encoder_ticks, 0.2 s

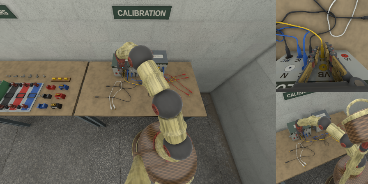R joints -21 44 25 63 0 48 26, 703 265 62, 0 0 -100, 8 100 0, 18. Torso joints 273. Base. Camera 45 189 925, 46 -5 -89, -10 -100 0
1805,2546,2330,2765,2052,2593,2341,18,273,0,0,2048

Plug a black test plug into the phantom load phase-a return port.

1804,2539,2330,2770,2051,2595,2343,25,273,0,0,2048
